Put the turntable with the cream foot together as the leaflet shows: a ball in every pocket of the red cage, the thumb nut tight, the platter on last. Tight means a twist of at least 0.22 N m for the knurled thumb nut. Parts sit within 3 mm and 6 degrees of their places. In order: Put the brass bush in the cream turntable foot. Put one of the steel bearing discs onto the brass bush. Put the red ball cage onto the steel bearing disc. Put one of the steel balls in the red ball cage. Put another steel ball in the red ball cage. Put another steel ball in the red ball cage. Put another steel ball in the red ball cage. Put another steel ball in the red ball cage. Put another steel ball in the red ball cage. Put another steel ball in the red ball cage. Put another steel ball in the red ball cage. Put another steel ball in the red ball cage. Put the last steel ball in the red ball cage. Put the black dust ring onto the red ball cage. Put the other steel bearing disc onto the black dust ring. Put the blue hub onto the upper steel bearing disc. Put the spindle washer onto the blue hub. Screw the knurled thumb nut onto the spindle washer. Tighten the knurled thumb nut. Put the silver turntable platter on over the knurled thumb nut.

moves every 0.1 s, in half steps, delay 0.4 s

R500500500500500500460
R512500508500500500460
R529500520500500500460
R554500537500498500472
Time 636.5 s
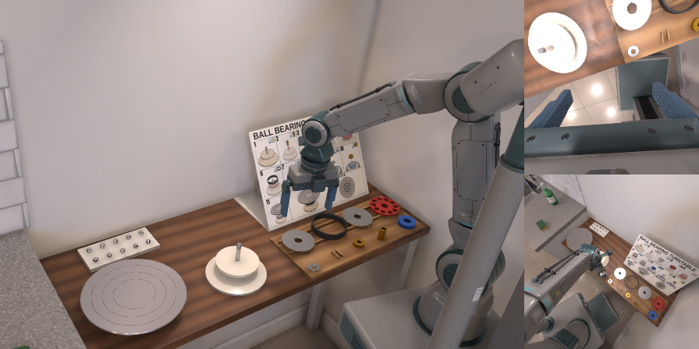C533 R550710535501600499594500535110e612603496

R576502552500496500500
R588504559500494500500
R592506564500492500500
R590508565502490499500
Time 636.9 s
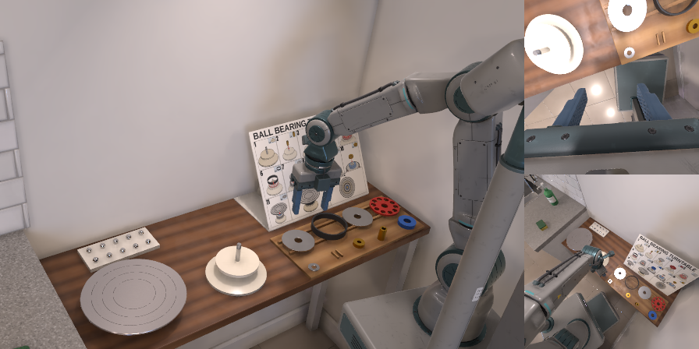C533 R554710538501600499594500535053e613603496

R592512564502490499500
R591516562500488500500
R589520561500488500500
R587524562502488499500
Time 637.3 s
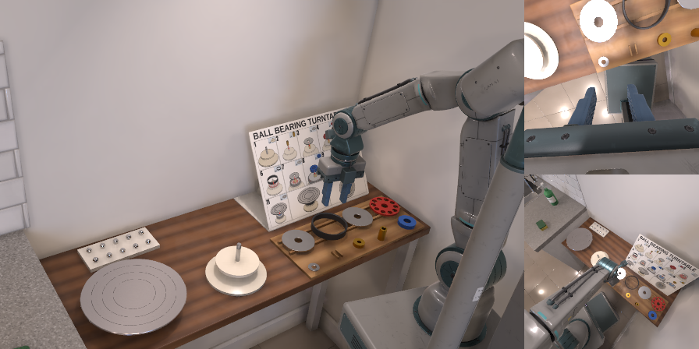C533 R572711550500600499592500539042e619602496

R586530560502488499500
R585538558502488499500
R582548557502490499500
R576558554502490499500
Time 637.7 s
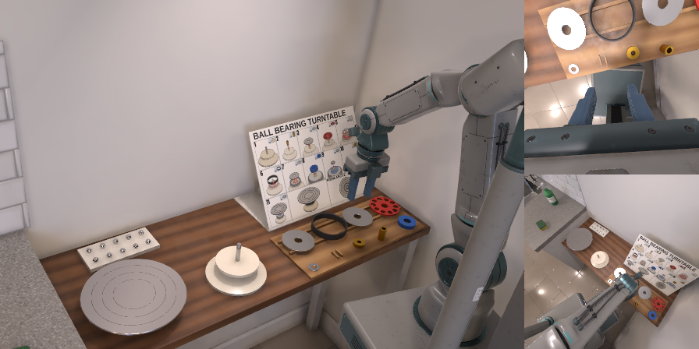C533 R590715563500600499588501547042e621602500

R569570546499490498500
R554584537499492498500
R539594529502494499500
R523586516
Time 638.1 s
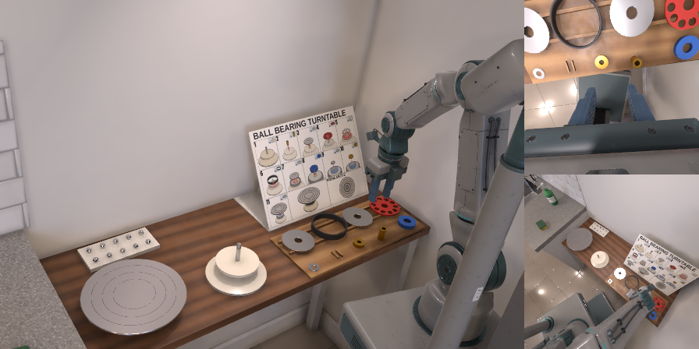C533 R607724575500600500584500554042e623605510

R510566507
R501540502
R500516500500500500500
hold
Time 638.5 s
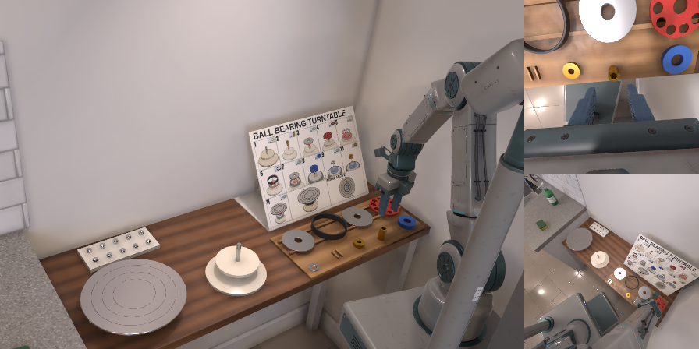C533 R618743582500600500581500558042e624614529

hold
R497502499
R497516497
R497530497
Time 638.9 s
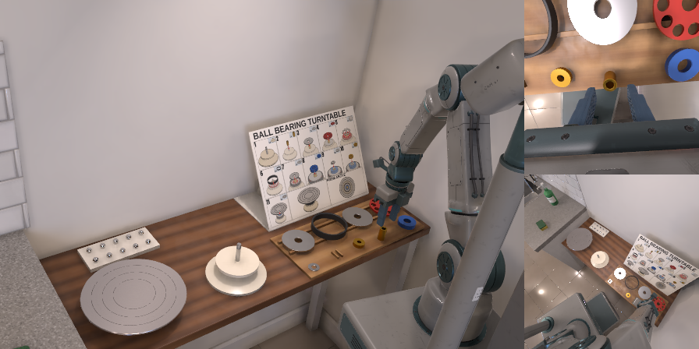C533 R618748582500600500581500559042e623617533

R497540499
R497540499
R500532500
R500522500
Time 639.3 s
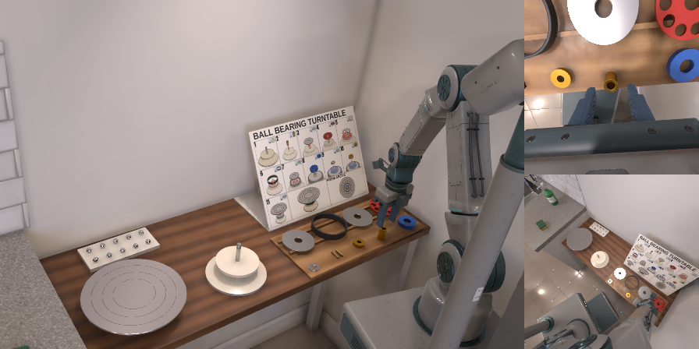C533 R618750582500600500581500559042e623617534

hold
R500504500
hold
R502500499
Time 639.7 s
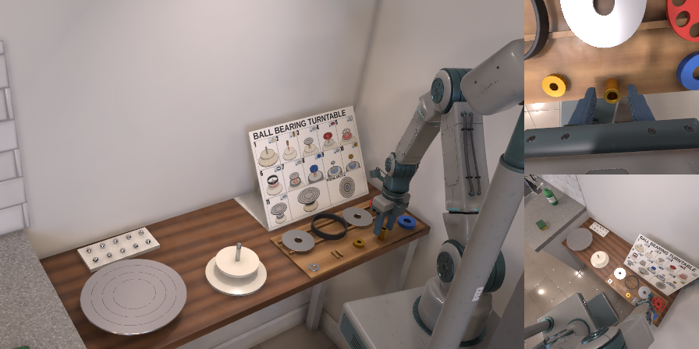C533 R617758582500600500581500559042e622621539

hold
hold
R500500500500500500474
hold
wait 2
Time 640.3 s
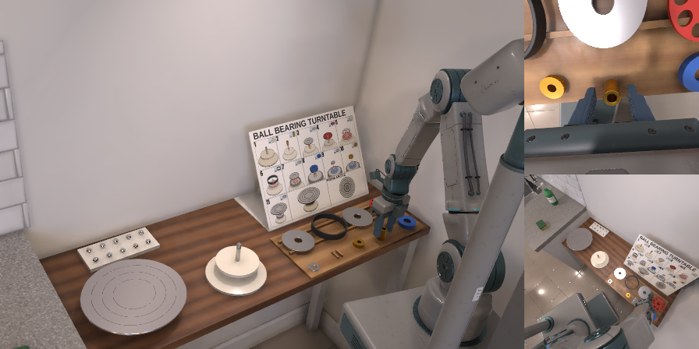C533 R617758582500600500581500559042e622622540

R500490500
R500474500500500500494
R492450497
R480424489
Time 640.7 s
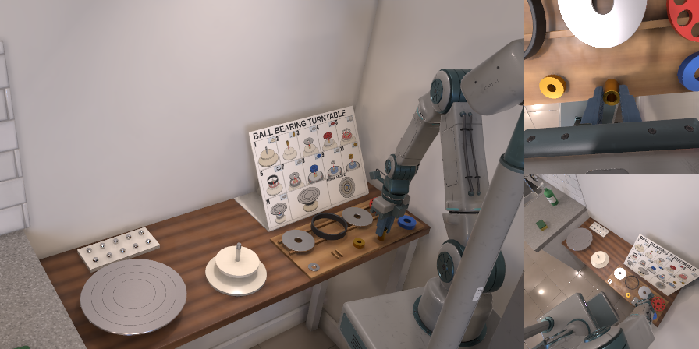C533 R617758582500600500581500559021e622622540

R459416481
R437422471
R420438463
R410450459
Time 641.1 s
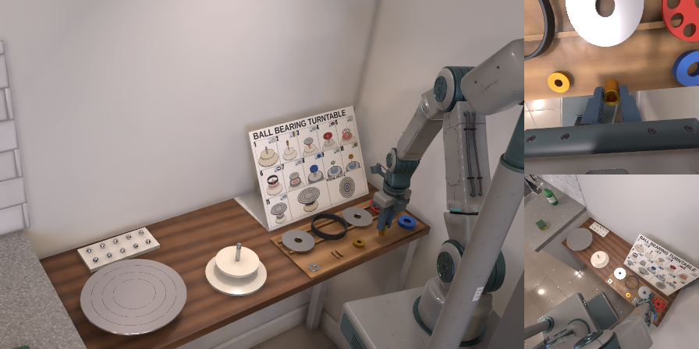C533 R616751582500600500581500558021e622619536

R404462457
R402472456
R400478457
R399482455
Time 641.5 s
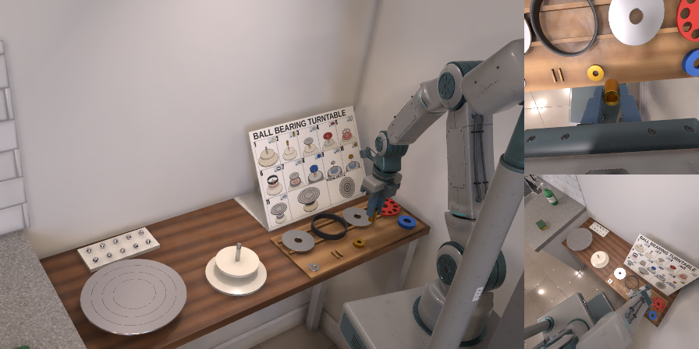C533 R603737575500600500581500559021e619611522

R399486455499500503500
R400492452
R398494453
R399496455
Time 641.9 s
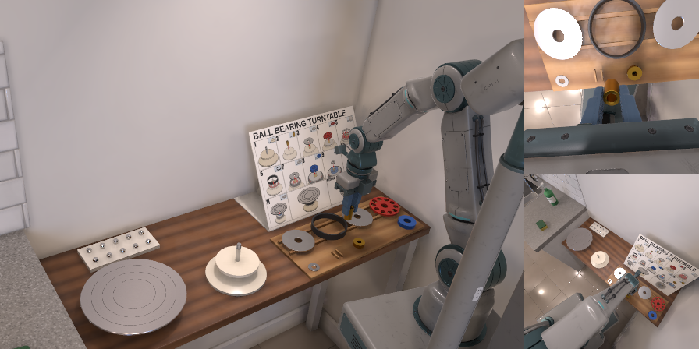C533 R583731566501600500581499559021e613608514

R399496455
R398498453
R398498453
R399500455
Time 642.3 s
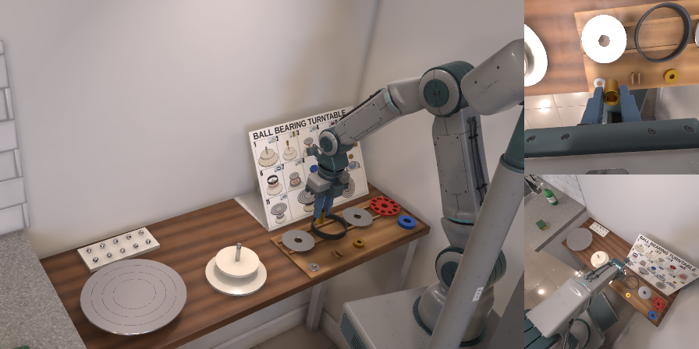C533 R562729557500600500581500558021e606609510

R399500455
R398500453
R401500454
R404500455
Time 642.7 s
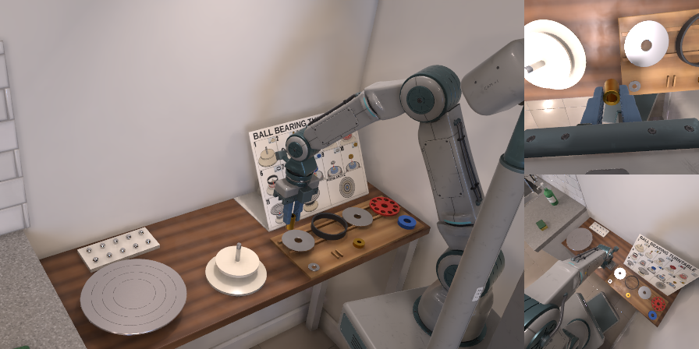C533 R541729547500600500581500558021e596611509

R420506463
R446514476
R474514490
hold
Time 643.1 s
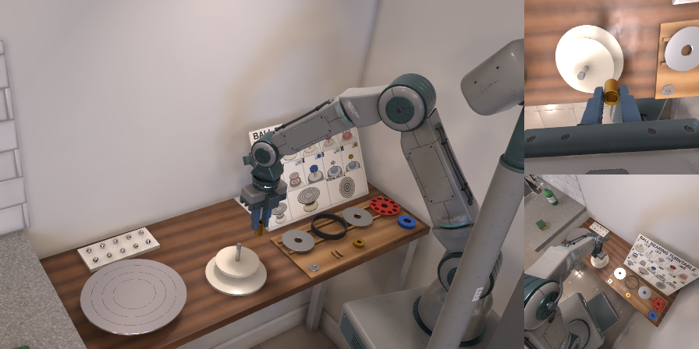C533 R521729538500600500581500558021e585617507

hold
R502500499
hold
R502502499
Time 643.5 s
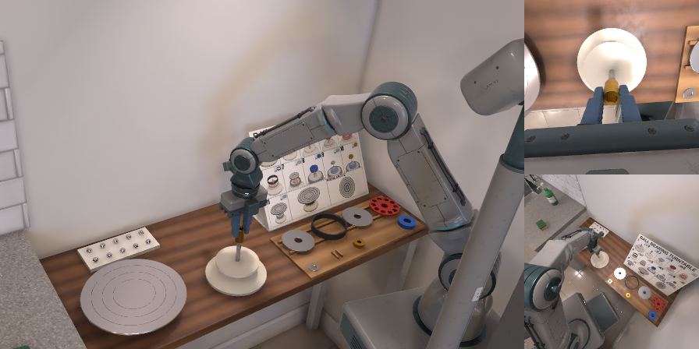C533 R511732534500600500581500558021e578622506

R504506500
R504510500
R503510501
R500508500
R497506499
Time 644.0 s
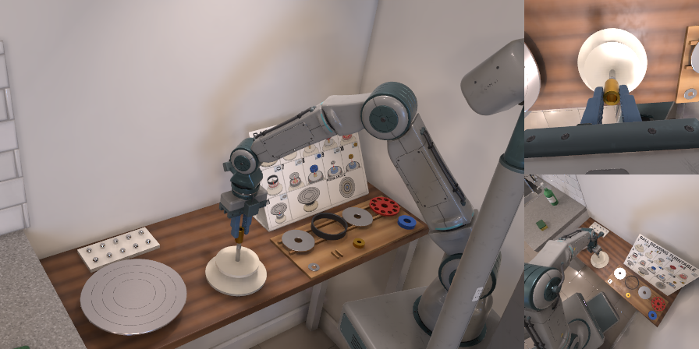C533 R511732534500600500581500558021e578622506

R499504498
R504502498
hold
R503500503
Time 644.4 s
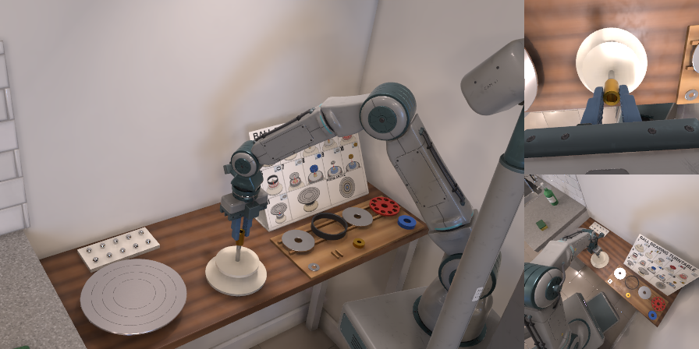C533 R511734534500600500581500558021e577622506

R500510504
R499528503
R500544500
R500552500
